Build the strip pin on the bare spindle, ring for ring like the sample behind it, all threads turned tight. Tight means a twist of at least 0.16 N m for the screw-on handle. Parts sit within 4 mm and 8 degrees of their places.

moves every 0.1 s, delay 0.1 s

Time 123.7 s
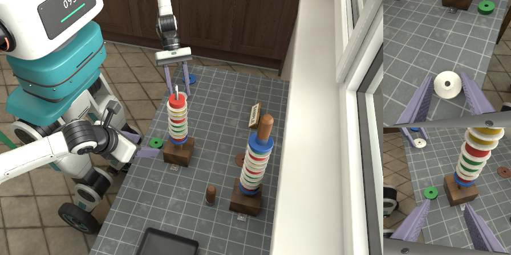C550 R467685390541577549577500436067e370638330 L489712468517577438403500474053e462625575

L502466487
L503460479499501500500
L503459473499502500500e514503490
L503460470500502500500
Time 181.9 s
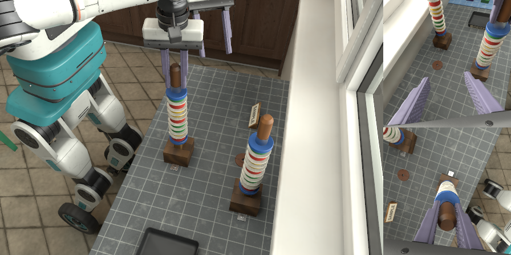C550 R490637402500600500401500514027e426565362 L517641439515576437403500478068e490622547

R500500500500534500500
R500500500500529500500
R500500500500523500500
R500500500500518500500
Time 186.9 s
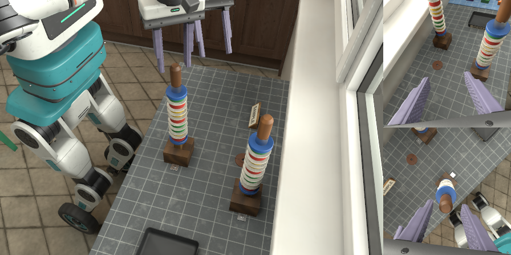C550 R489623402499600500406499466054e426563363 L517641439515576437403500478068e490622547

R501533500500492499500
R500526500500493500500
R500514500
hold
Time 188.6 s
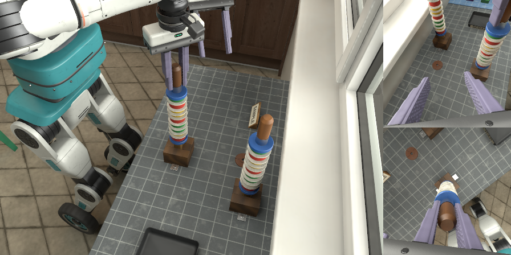C550 R490637402500600500410500456027e428569360 L517641439515576437403500478068e490622547

R500500501500520500500
R501500500500513500500
R500500500500495500500
hold
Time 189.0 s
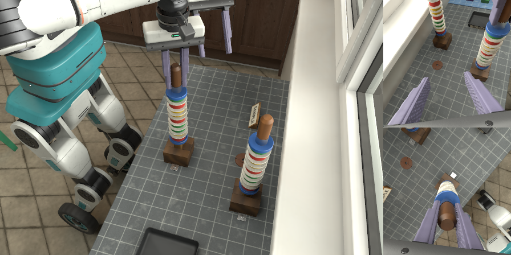C550 R490637402500600500402500479027e427567361 L517641439515576437403500478068e490622547

hold
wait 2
R500500500500499500537
hold
hold
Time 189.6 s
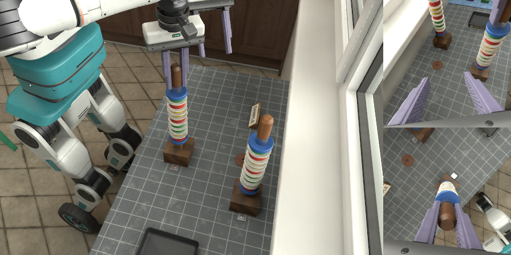C550 R490637402500600500404500471027e427568361 L517641439515576437403500478068e490622547

hold
hold
hold
hold
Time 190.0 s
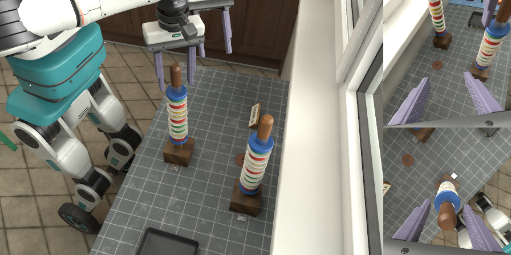C550 R490637402500600500404500471064e427568361 L517641439515576437403500478068e490622547

hold
R500495499
R501486495
R502477492
R500472490
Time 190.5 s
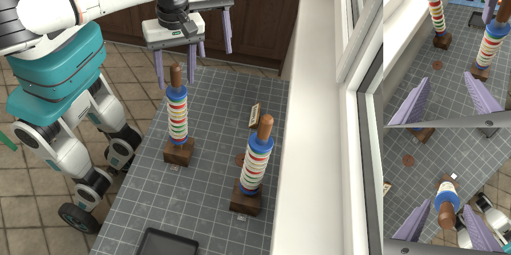C550 R490634401500600500404500471064e427567361 L517641439515576437403500478068e490622547

R493471486
R482474481
R472478478
R466483478
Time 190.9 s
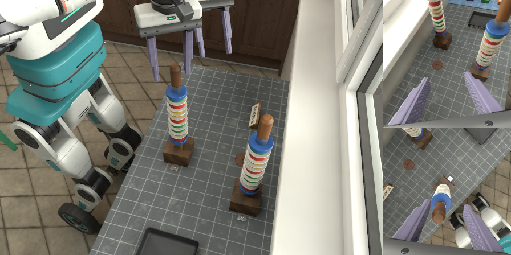C550 R486622395500600500404500471064e421563358 L517641439515576437403500478068e490622547

R463488478
R463491479
R467493482
R475496486
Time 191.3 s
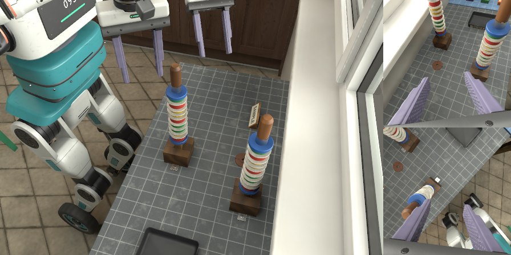C550 R470616385501600500404501471064e407561347 L517641439515576437403500478068e490622547

R484498491
R493499497
hold
hold
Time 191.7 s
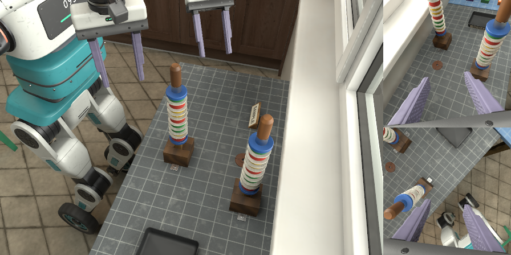C550 R463614381501600500404500471064e400562343 L517641439515576437403500478068e490622547

hold
hold
hold
hold
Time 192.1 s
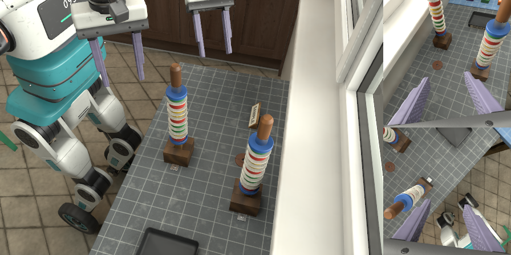C550 R463614381500600500404500471064e400562343 L517641439515576437403500478068e490622547

hold
hold
hold
hold
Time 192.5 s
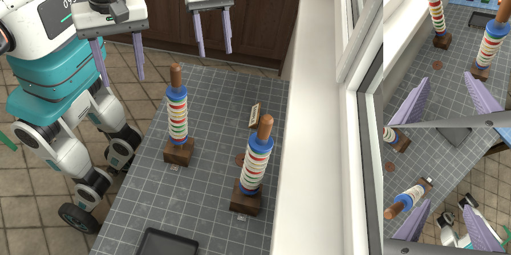C550 R463614381500600500404500471064e400562343 L517641439515576437403500478068e490622547

done
